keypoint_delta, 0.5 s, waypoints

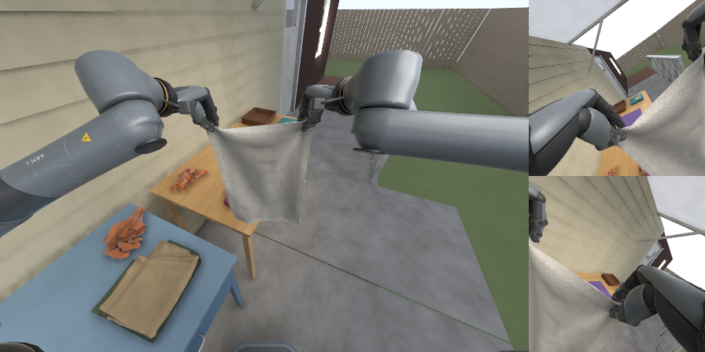R 103 214 432, -18 92 34, -18 -38 91, 0, tips 14 37 124, 24 50 125, 6 50 126, -13 48 121. L -139 214 430, 18 92 36, -20 39 -90, 0, tips 18 -37 124, 24 -54 126, 6 -51 126, -13 -47 121. Base. Head 0 43. Camera 1622, 0 68 73, 100 0 0

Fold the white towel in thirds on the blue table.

R498500501500501499500501499t506531486i498481491m500489494r500501500 L498500500501501501501501501t502470486i498520491m500512494r500499500 B482502390
